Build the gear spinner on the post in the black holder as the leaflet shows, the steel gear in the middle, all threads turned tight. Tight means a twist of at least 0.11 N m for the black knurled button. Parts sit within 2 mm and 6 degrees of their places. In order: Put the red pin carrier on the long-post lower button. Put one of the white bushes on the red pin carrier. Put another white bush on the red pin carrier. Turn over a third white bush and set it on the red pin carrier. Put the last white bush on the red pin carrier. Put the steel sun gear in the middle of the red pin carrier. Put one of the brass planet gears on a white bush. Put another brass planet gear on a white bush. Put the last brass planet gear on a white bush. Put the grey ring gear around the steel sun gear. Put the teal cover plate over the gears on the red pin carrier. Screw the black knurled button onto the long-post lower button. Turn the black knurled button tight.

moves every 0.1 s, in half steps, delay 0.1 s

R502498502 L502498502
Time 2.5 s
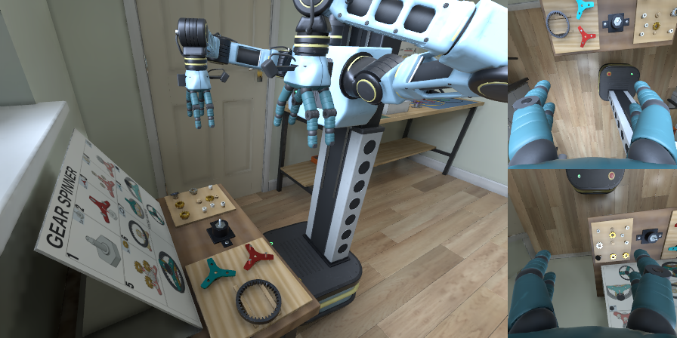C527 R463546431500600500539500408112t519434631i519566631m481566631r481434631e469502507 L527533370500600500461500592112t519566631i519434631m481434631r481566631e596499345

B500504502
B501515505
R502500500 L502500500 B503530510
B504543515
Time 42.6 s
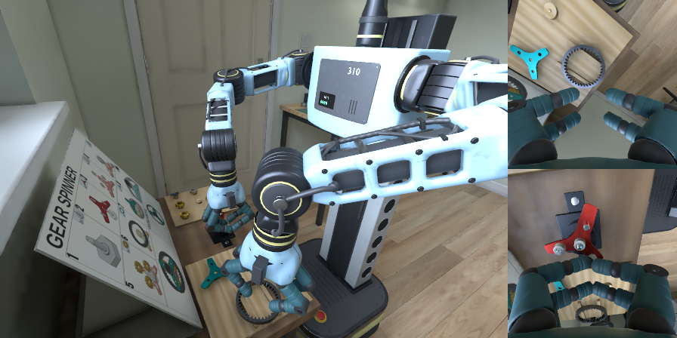C527 R490599368510599492592494539000t519490611i519507604m481506607r481494608e484526447 L509587317495600505589506455029t519523609i519477609m481477609r481523609e583506310

Rt500507494i500499504
hold
R502500504i500500505
R502494504
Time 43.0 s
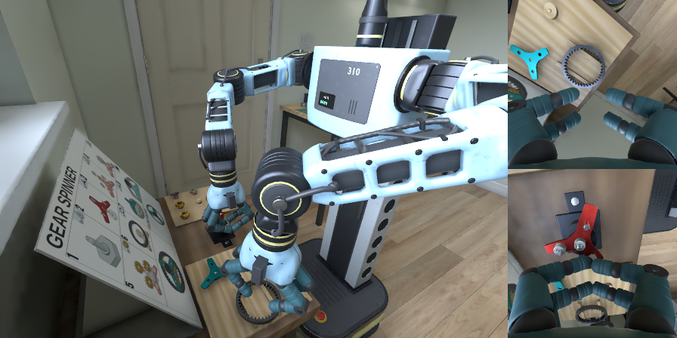C527 R490599368509599492592494539000t519490611i519507604m481506607r481494608e484526447 L509587317495600505589506455029t519523609i519477609m481477609r481523609e583506310

R500488504
R500484504t500508493
R500482504i500495500
R500482502t500505496i500492496
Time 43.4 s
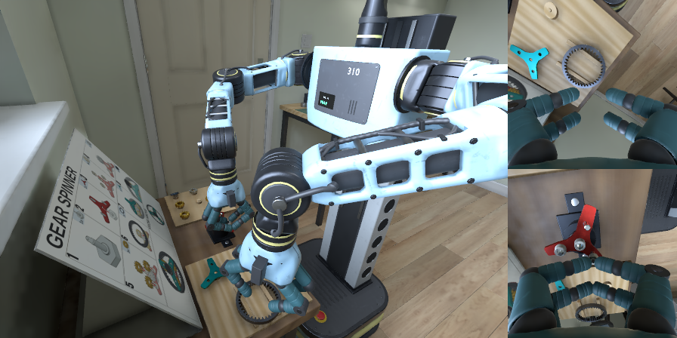C527 R490597368510599492592494539002t519493608i519511610m481506607r481494608e484525448 L509587317495600505589506455029t519523609i519477609m481477609r481523609e583506310

Rt500502499i500490493r500504497
Rt500500501
hold
Rt500501501i500494495m500495497r500505497
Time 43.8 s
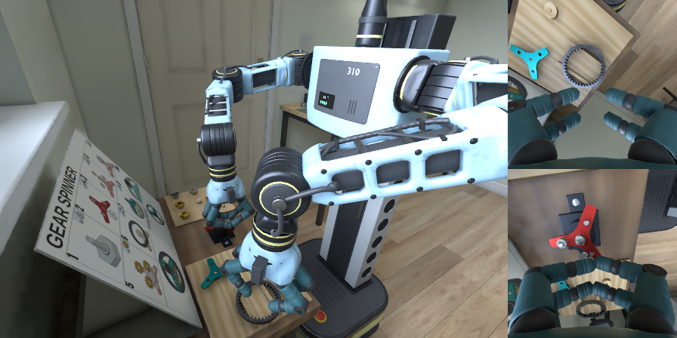C527 R490595368510599492592494539000t519496605i519508610m481506607r481494608e484524448 L509587317495600505589506455029t519523609i519477609m481477609r481523609e583506310

Rt500501501
hold
hold
Ri500494495
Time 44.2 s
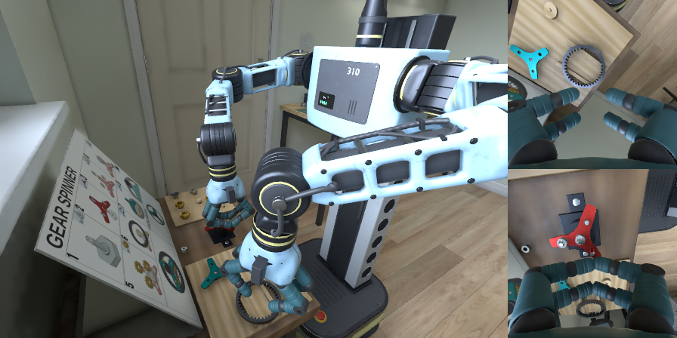C527 R490595368510599492592494539000t519496606i519507609m481506607r481495608e484524448 L509587317495600505589506455029t519523609i519477609m481477609r481523609e583506310

hold
Rt500498501i500497496m500498498r500502498
Rt500493502i500503498m500504500r500495500
Rt500489503i500508499m500509501r500490501
Rt500490502i500509500m500509501r500490501
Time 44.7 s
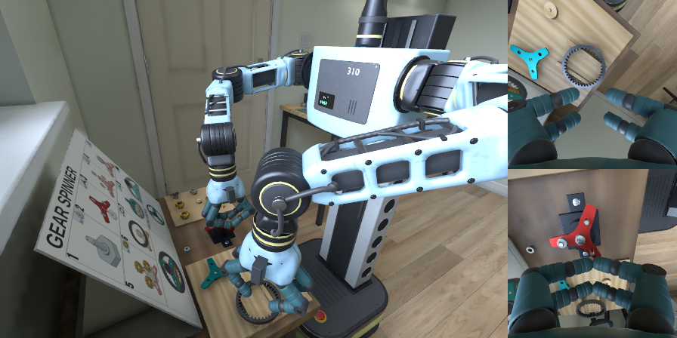C527 R490595368510599492592494539000t519492607i519508608m481508608r481492608e484524448 L509587317495600505589506455029t519523609i519477609m481477609r481523609e583506310

Rt500494501m500507501
Ri500503501
Rr500499500
Rm500500501
Rt500501500m500499500r500501500
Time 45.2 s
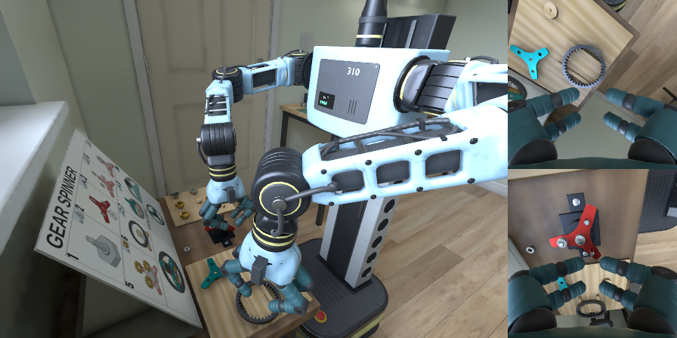C527 R490595368510599492592494539015t519485609i519516609m481516609r481484609e484524448 L509587317495600505589506455029t519523609i519477609m481477609r481523609e583506310

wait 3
L494500510500484500500t500495500i500505500m500505500r500495500
R500496504 L484504520500466500500
R496490514498502500500 L468508534500438498500t500495500i500505500m500505500r500495500
R488484528496506500500 L457514548498414498500t500499500i500501499m500501500r500499500e444496519
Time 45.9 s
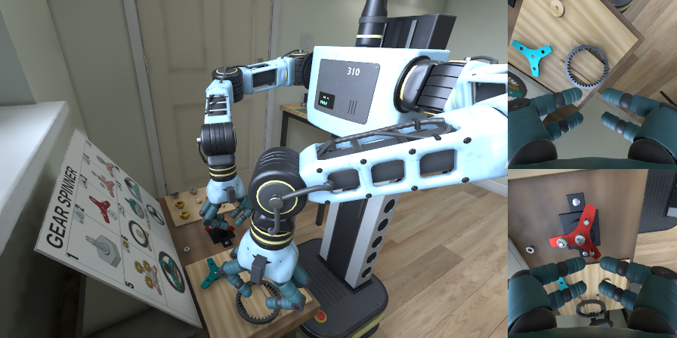C527 R490595368510599492592494539015t519485609i519516609m481516609r481485609e484524448 L507588318495600505593506464021t519519609i519481609m481481609r481519609e583506310

R475490554492514500500 L449516561498394498500t500498499i500504498m500503498r500497498e428492527
R459500582488520500500 L445516569498384498500t500498500i500502500m500502500r500498500
R447510607486526500500e461494626 L441518575498380498500t500499499i500502499m500502499r500498499
R441514619484528500500e468494640 L439518579500378498500t500497499i500504498m500504498r500496498
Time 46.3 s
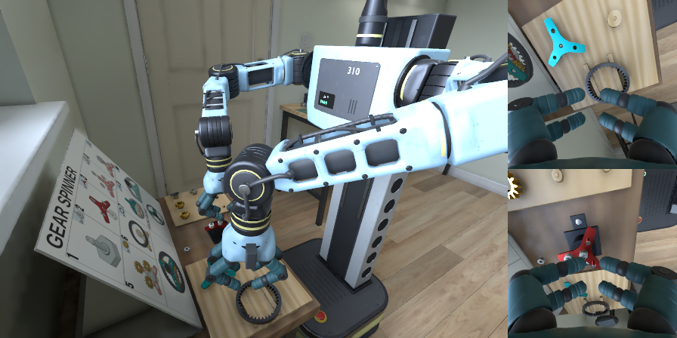C527 R485594378508599485595497531015t519485609i519516609m481516609r481485609e478523461 L498591328496600501597504525016t519516608i519484608m481484608r481516608e570505315

R441518619484528502500 L439518581500378498500t500499500i500501500m500501500r500499500
R447524611484526500500 L439518583500378498500t500498499i500503499m500502499r500498499e417510557
R461530584488520500500 L435518585500378498500t500501501i500498502m500499502r500501502e415514565
R477536554 L433518587502378500500e415518571
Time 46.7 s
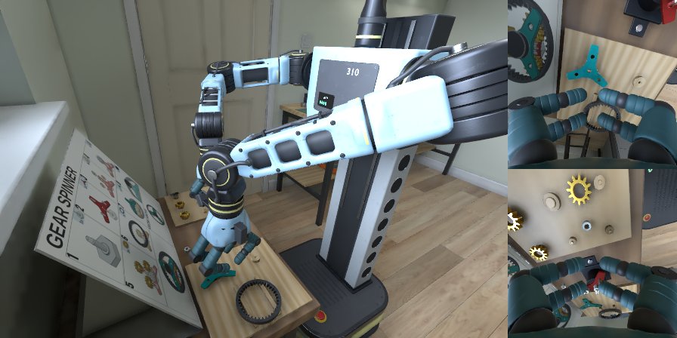C527 R477597393505597477598499518015t519485609i519516609m481516609r481485609e475522478 L490593338498600498569503573012t519514608i519486608m481486607r481514607e560507320

R490530528498506500500 L431520589502378500500e417524579
L427520589502378500500e425530585
L427522589502380500500e427536593
L427524585502386500500e433542601
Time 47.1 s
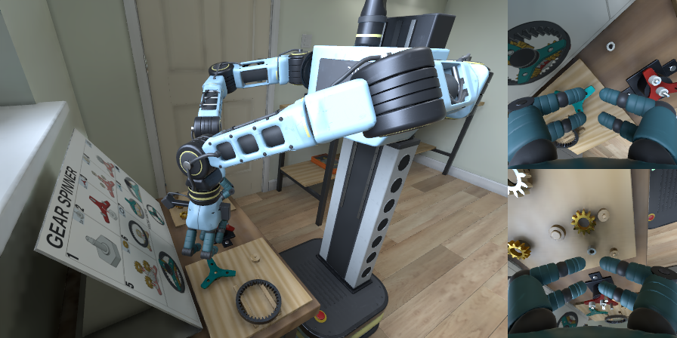C527 R474601398504597475599500515015t519485609i519516609m481516609r481485609e476524485 L479596352500600499511501599015t519516609i519484609m481485609r481515609e548509332

L443532567502410502500
L460538544500438502500
L480530524500466502500
L492518510
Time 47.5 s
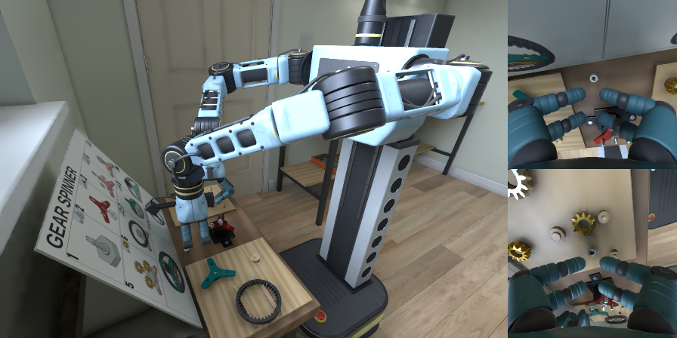C527 R474602399504597475599500514015t519485609i519516609m481516609r481485609e476524485 L470601362501600500465501594015t519516609i519484609m481485609r481515609e539516345

hold
hold
hold
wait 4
R502498498 L504498498
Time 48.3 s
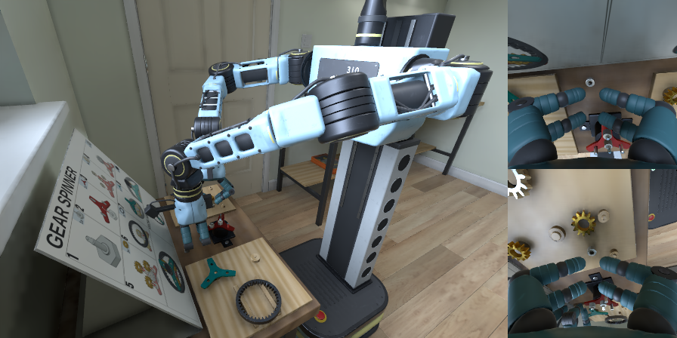C527 R474602398504597475599500515015t519485609i519516609m481516609r481485609e476524485 L469603362501600500461500592015t519516609i519484609m481484609r481515609e538518348

L506500496
hold
hold
L502498500
hold
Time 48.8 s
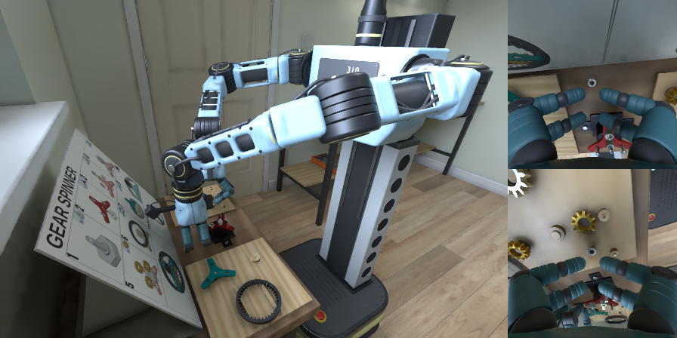C527 R474601398504597475599500515015t519485609i519516609m481516609r481485609e476524485 L469603362501600500461500592015t519516609i519484609m481485609r481515609e538518347

hold
R502508500 L502512498
R502516500 L504524496
R502524498 L504534496
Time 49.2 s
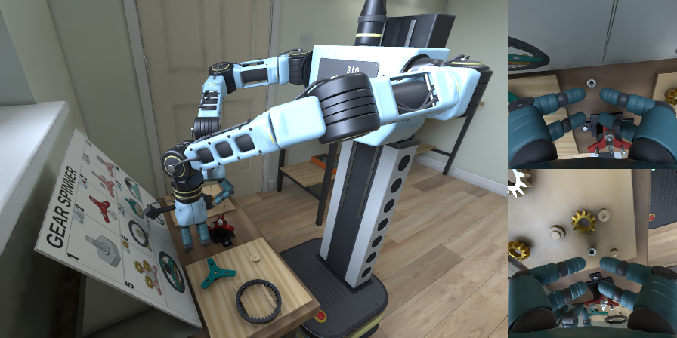C527 R474602398504597475599500515015t519485609i519516609m481516609r481485609e476524484 L469604362501600500461500592015t519516609i519484609m481484609r481515609e538518347

R502524498 L502534498
L502524498500500502500
R502508500498502502500
hold
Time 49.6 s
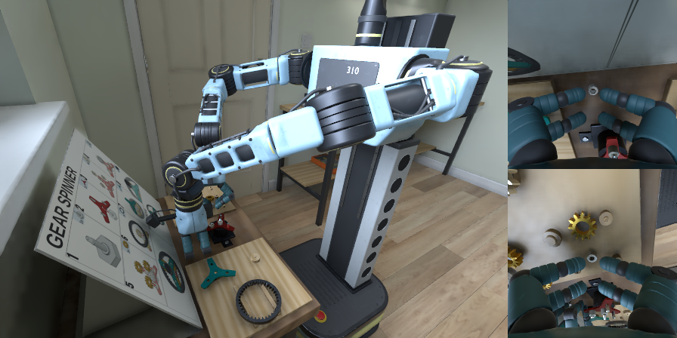C527 R474605398504597475599500514015t519485609i519516609m481516609r481485609e476526483 L469609361501600500461500592015t519516609i519484609m481484609r481515609e538522349

R502500502
R502500502500500500500
hold
hold
Rt500504500i500495499m500495500r500505500 Lt500495500i500505500m500505500r500495500
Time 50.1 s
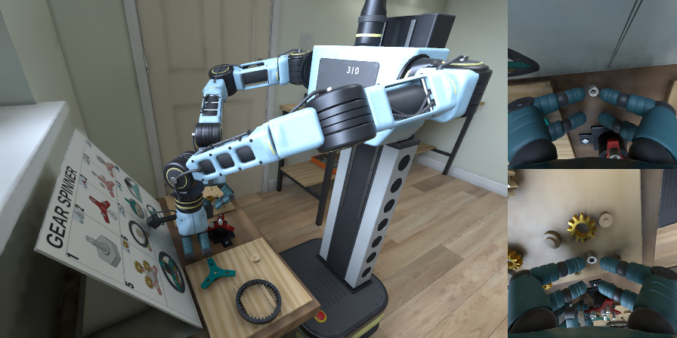C527 R474606398504597474599500514015t519485609i519516609m481516609r481485609e476526484 L469609361500600500461500592015t519516609i519484609m481484609r481515609e538522348

Ri500495499
Rt500505500i500495500m500495500r500505500 Lt500495500i500505500m500505500r500495500
Rt500505500i500495500m500495500r500505500 Lt500495500i500505500m500505500r500495500
Rt500505500i500495500m500495500r500505500 Lt500499500i500503500m500505500r500495500
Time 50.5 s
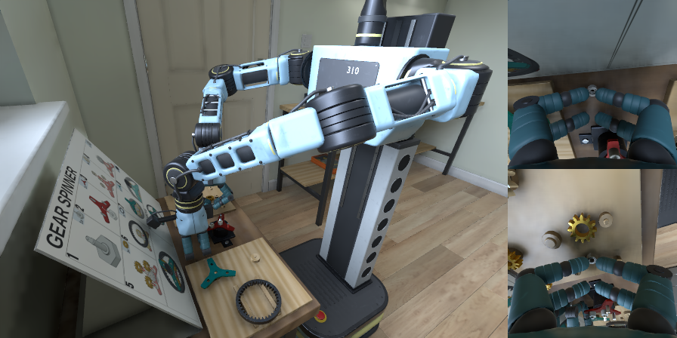C527 R474606398504597474599500514005t519490609i519511609m481511609r481490609e476526484 L469609361500600500461500592005t519510609i519489609m481489609r481510609e538522348

Rt500505500i500495500m500495500r500505500 Lt500501500i500500499m500505500r500495500
Rt500500499i500499499m500500499r500500499 Lt500499499i500501499m500500499r500499499
Rt500502498i500496497m500498498r500501498 Lt500497499i500503498m500502498r500498498
Rt500503496i500494494m500496496r500504496 Lt500497499i500504498m500503497r500498497
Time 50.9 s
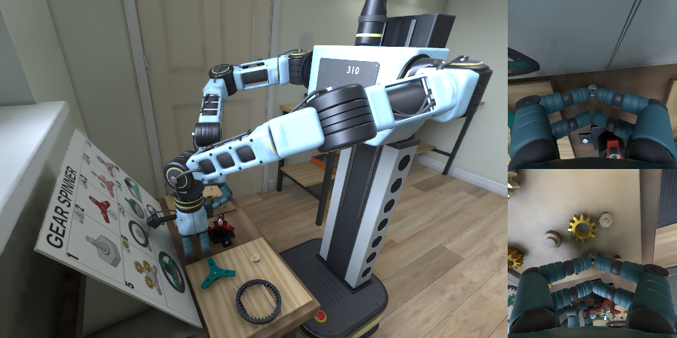C527 R474605398504597474599500514003t519491609i519510610m481507609r481493609e476526484 L469609361500600500461500592003t519510609i519490609m481493609r481507609e538522348

Rt500504497i500493495m500495496r500505496
Rt500505497 Lt500497498i500506497r500497498
Li500506496m500503497r500496497
Lt500496497i500507496m500504497
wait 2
R502492500 L502494500
R502480500 L502484500
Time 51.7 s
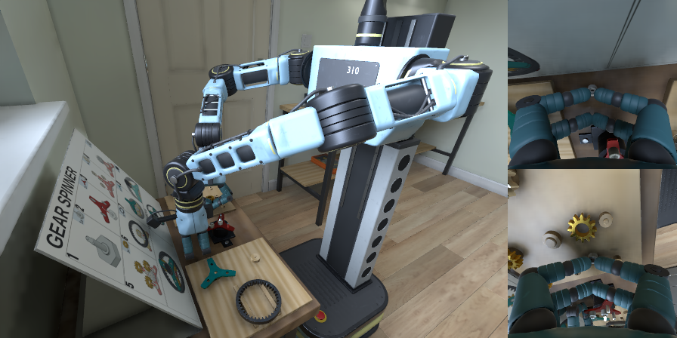C527 R474606398504597474599500514003t519491609i519510609m481506607r481494607e476526484 L469609361500600500461500592003t519509609i519490609m481494607r481506608e538522348

R498454504 L502462500
R494434514 L506438502500502500500
R477432546 L516420504500514500500
R459446580e504482544 L530414510500530500500e518434464
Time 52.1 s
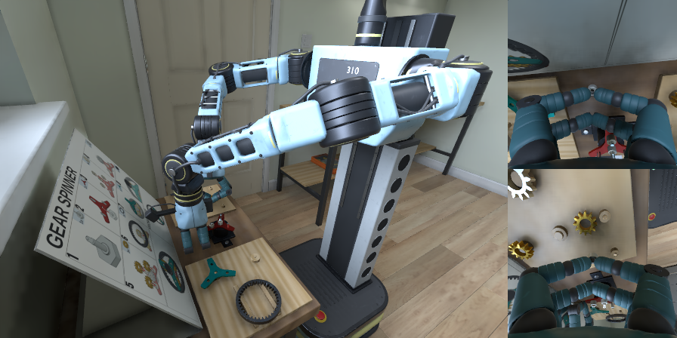C527 R473598400503596474599500514002t519491609i519510609m481506607r481494607e476522488 L469602361500600500462500593003t519509609i519490610m481494607r481506608e539517345

R445462605e517478596 L550432515500558498500e526436456
R441472613 L568458523498580498500e530444456
R449480601 L580480527498598498500
R461484576 L586492529498606498500
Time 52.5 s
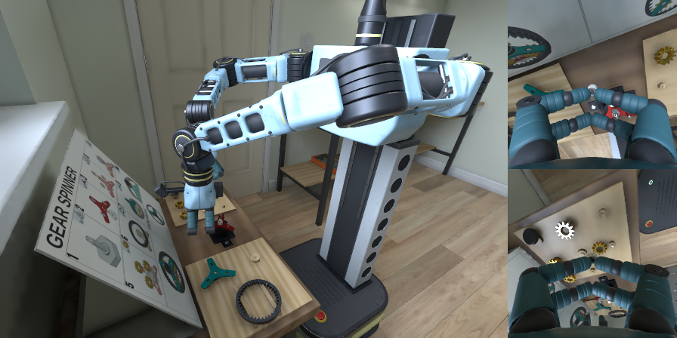C527 R466593414504596474599500514002t519491609i519510609m481506607r481494607e478520499 L476594364500600499490501599003t519509609i519490610m481494607r481506608e542509340

R477490546 L584498529500608498500
L578502527500602498500t500496498i500507494r500496497
L562512521500582498500e516496480
L542518516500558498500
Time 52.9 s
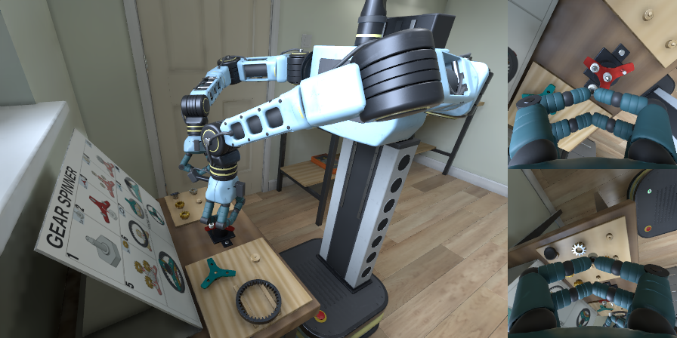C527 R461592422504596474599500514002t519491609i519510609m481506607r481494607e481519507 L488593368499600498544502590003t519509609i519490609m481494607r481506607e547505333

L524518510
L514512506500516498500
hold
hold
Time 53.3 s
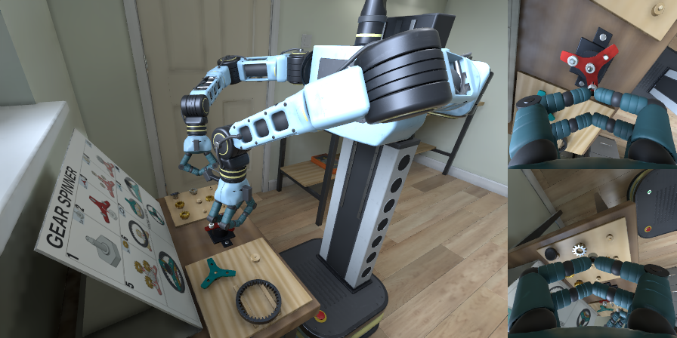C527 R461592422504597474599500514002t519491609i519510609m481506607r481494607e481519507 L492596370500600498560502580003t519509609i519491609m481494607r481506607e548505332

hold
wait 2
L502504498
L502508496502500500500
L502510496
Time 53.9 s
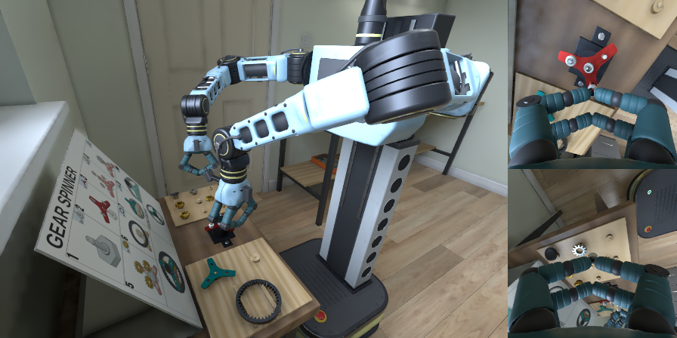C527 R461592422504597474599500514002t519491609i519510609m481506607r481494607e481519507 L492596370500600498560502580003t519509609i519491609m481494607r481506607e548505332

L502510498
L502510500
L502512500
L502512500
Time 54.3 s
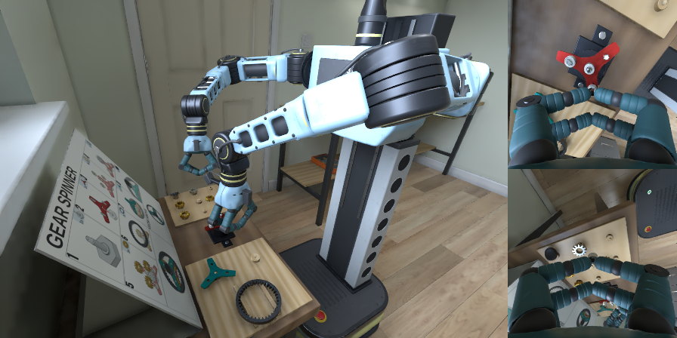C527 R461592422504597474599500514002t519491609i519510609m481506607r481494607e481519507 L492598370500600499560501580003t519509609i519491609m481494607r481506607e548506332

L502514500
hold
hold
hold
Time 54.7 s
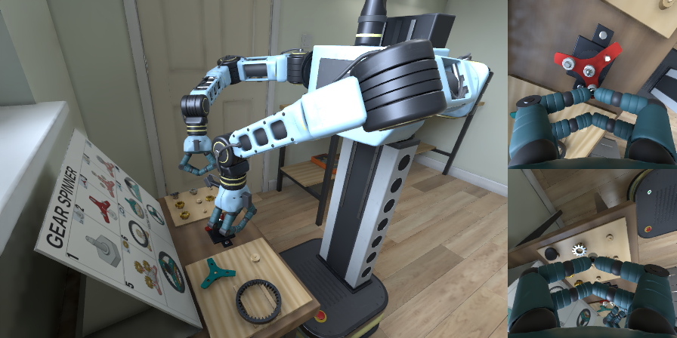C527 R461592422504597474599500514002t519491609i519510609m481506607r481494607e481519507 L492600370500600499560501580003t519510609i519491609m481494607r481506607e547508332

hold
Lt500496498i500505497m500503498r500497498
Lt500499499i500502499m500501499r500499499
Lt500501500i500499500m500499500r500501500
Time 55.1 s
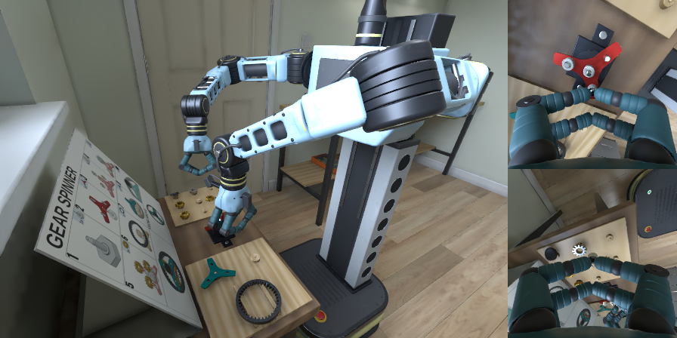C527 R461592422504597474599500514002t519491609i519510609m481506607r481494607e481519507 L492600370500600499560501580003t519510609i519491609m481494607r481506608e547508332

Lt500504500i500497500m500497500r500503500
L502500498t500506500i500494500m500495500r500505500
Lt500512500i500488500m500486501r500514501
Lm500487501r500513501
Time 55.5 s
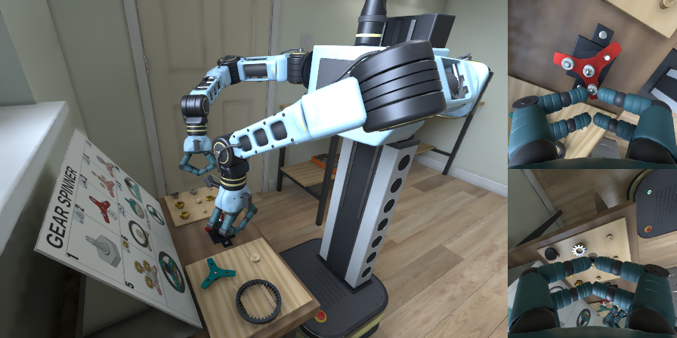C527 R461592422504597474599500514002t519491609i519510609m481506607r481494607e481519507 L492600370500600499561501580012t519514609i519487609m481490608r481510608e547508332

Lm500490501r500510501
hold
Li500498500
L502496500
L502484500r500501500
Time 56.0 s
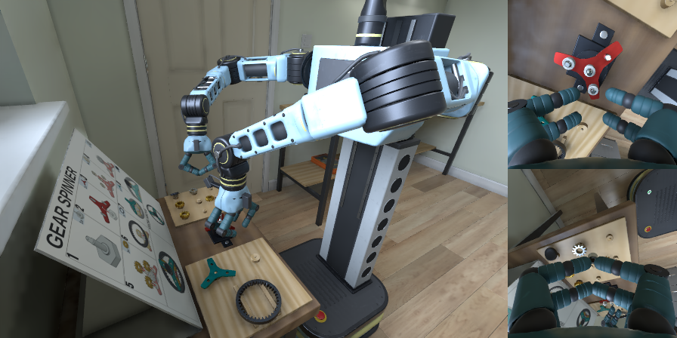C527 R461592422504597474599500514002t519491609i519510609m481506607r481494607e481519507 L492600369500600499560501580029t519523609i519478609m481478609r481522609e547508332

L502466500
L504442498
R504498498 L506424492e518458488
R510498484500498500500 L520430460e534462472
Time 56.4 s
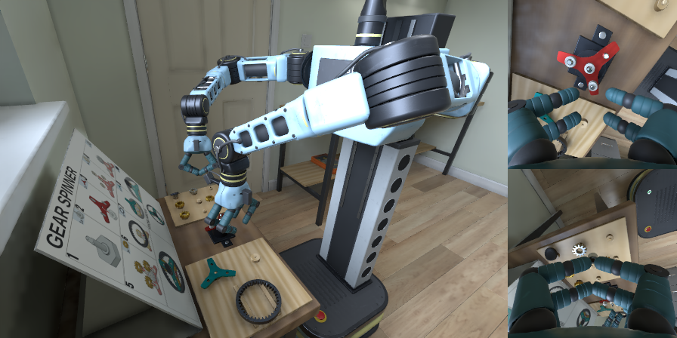C527 R461592422504597474599500514002t519491609i519510609m481506607r481494607e481519507 L492596370500600499561501580029t519523609i519477609m481478609r481522609e548506331

R522500466500494500500 L533448426e555466453
R535500434500490500500 L547472395e569482441
R551500407500484500500 L555486379e579490437
R561500387500482500500 L559496373e581498441
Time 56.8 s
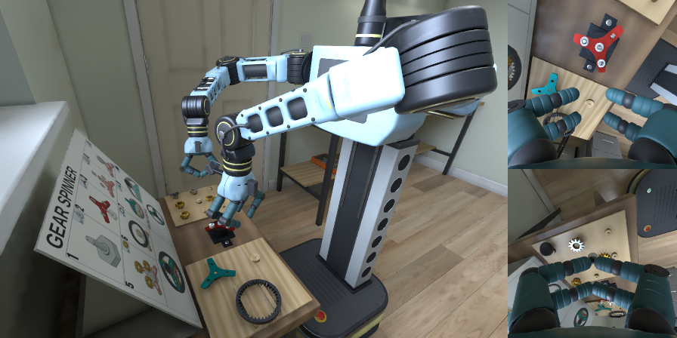C527 R463592418505597474599500516002t519491609i519510609m481506607r481494607e479519503 L496587361499600499561501580029t519523609i519477609m481478609r481523609e556500325

R567502377500480500500 L559498371e585502445
R571502371500478500500 L559500371e591514447
R571500371500478500500 L559498373e593526451
R571500373500478500500 L557498375e590526459
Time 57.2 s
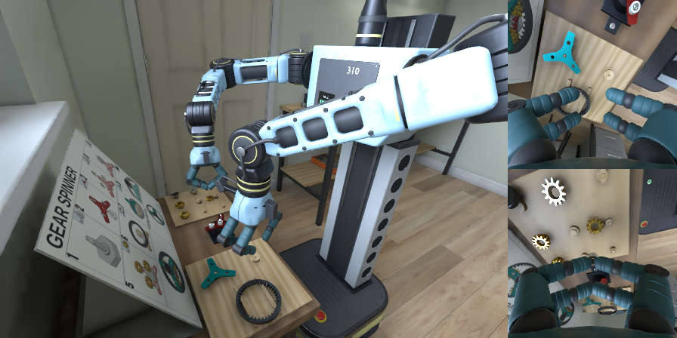C527 R473592400508597476596499526002t519492609i519510609m481506607r481494607e476520487 L504587342499600499561501580029t519523609i519477609m481478609r481523609e569500316

R567502379498480502500 L555500381e580520469
R553510405498484502500 L545500404
R537518436 L533500428
R522518466498494500500 L522500458
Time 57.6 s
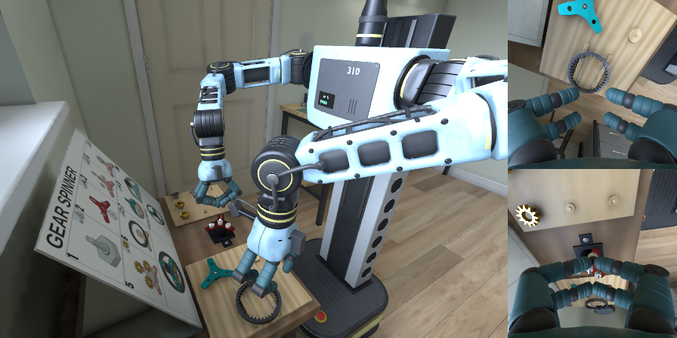C527 R484593380510597477593499538002t519492609i519510609m481506607r481494607e477523466 L513587322499600500561501580029t519523609i519477609m481478609r481523609e584504310

R510512486
hold
L502498500
hold
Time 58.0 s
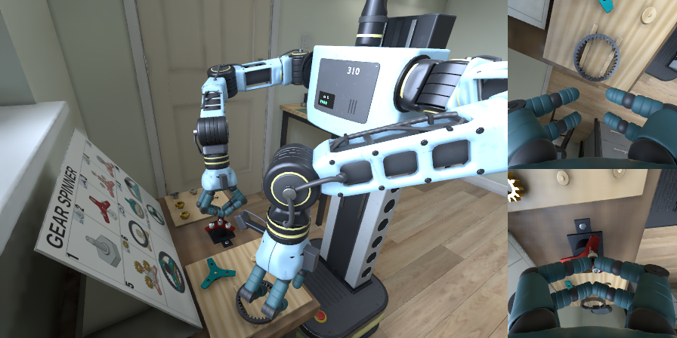C527 R485595377511597477592499539002t519492609i519510609m481506607r481494607e478524464 L515587318500600499561501580029t519523609i519477609m481478609r481523609e586504309

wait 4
R500500504 L498498504
hold
hold
R500498504 L500498504
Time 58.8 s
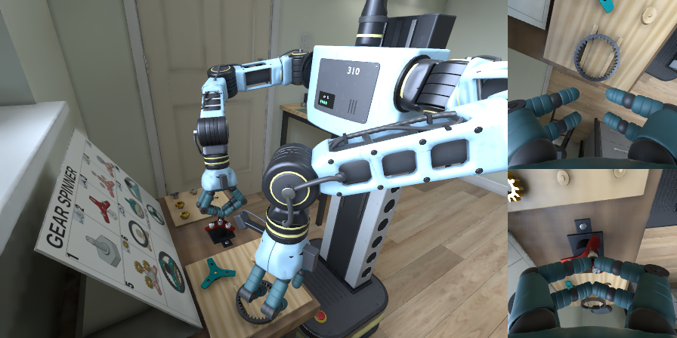C527 R485595377511597477592499539002t519492609i519510609m481506607r481494607e478524464 L515587318500600499561501580029t519523609i519477609m481478609r481523609e586504309

hold
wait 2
R500500502506500502500
R500500504510500502500
R498502504514500504500
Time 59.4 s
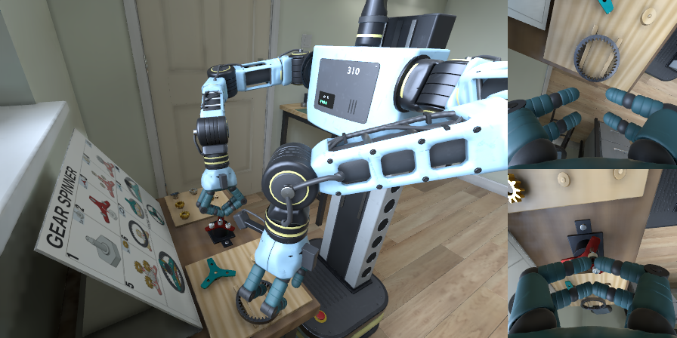C527 R485595377511597477592499539002t519492609i519510609m481506607r481494607e478524464 L515587318500600499560501580029t519523609i519477609m481478609r481523609e586504309

R498502504516500504500
R500504502514500502500
R500506502
R502510502
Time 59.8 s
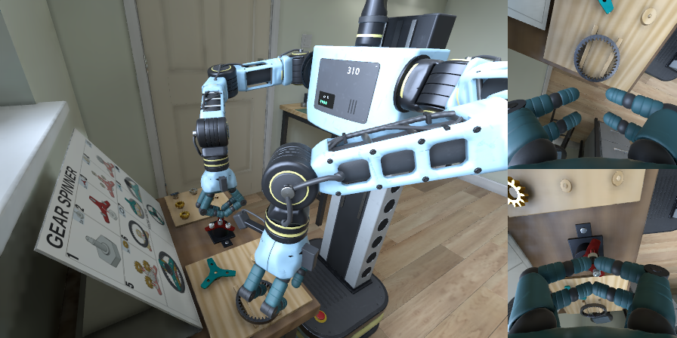C527 R485596377509598485592498539002t519492609i519510609m481506607r481494607e478523460 L515587318500600499560501580029t519523609i519477609m481478609r481523609e586504309

R500512504
R500514504500500502500
R500514502
hold
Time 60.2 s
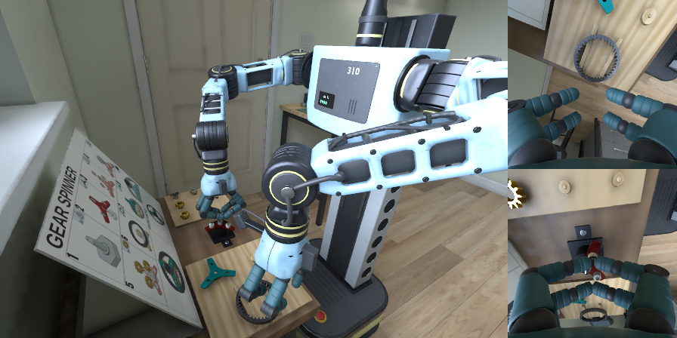C527 R485598377509599487592497539002t519492609i519510609m481506607r481494607e479524459 L515587318500600499561501580029t519523609i519477609m481478609r481523609e586504309

R502506502
hold
hold
hold
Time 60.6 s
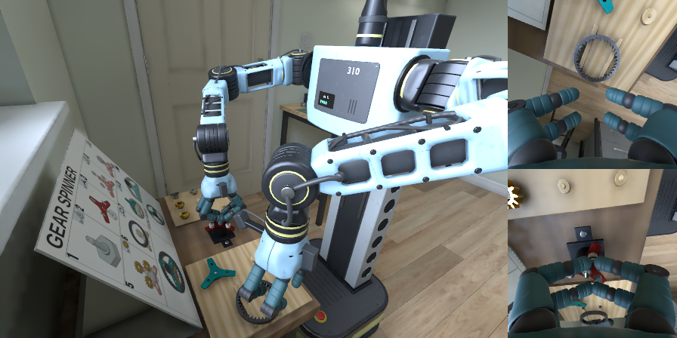C527 R485599377508599487592497539002t519492609i519510609m481506607r481494607e479525459 L515587318500600499560501580029t519523609i519477609m481478609r481523609e586504309

hold
Rt500503498i500494496m500497498r500503498
Rt500501499i500498498m500499499r500501499
Rt500499500i500501500m500501500r500499500
Rt500497500i500504500m500503500r500497500
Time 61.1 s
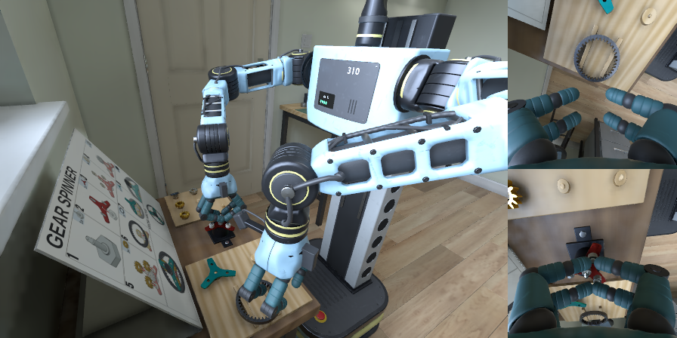C527 R485599377508599487592497539003t519491609i519510609m481506607r481494607e479525459 L515587318500600499560501580029t519523609i519477609m481478609r481523609e586504309

Rt500494500i500506500m500505500r500495500
Rt500488500i500511500m500513501r500487501
Rm500512501
Rm500509501r500491501
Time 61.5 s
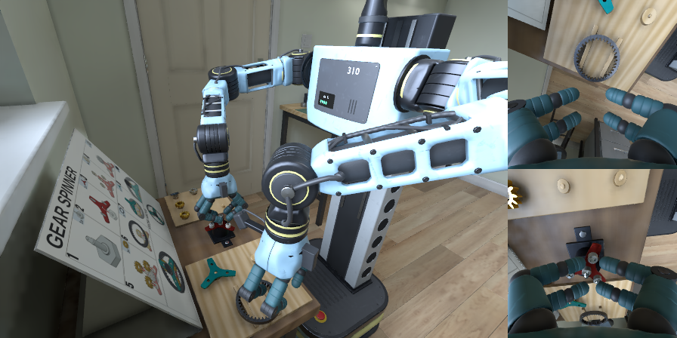C527 R485599377508599487592497539022t519481609i519519609m481517608r481483608e479525459 L515587318500600499560501580029t519523609i519477609m481478609r481523609e586504309

hold
hold
R500496502m500501500
R500484502
R498472506500502500500
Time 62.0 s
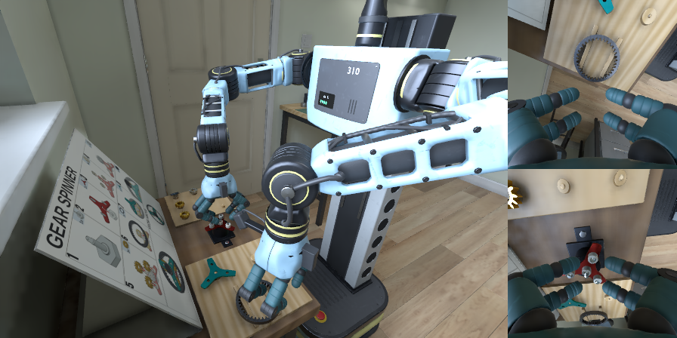C527 R485599377508599487592497539027t519478609i519522609m481521609r481479609e479525459 L515587318500600499560501580029t519523609i519477609m481478609r481523609e586504309

R486466522500508500500e490478522
R470466542500516500500r500499500e484474544
R449478569498526500500
R433492589498534500500
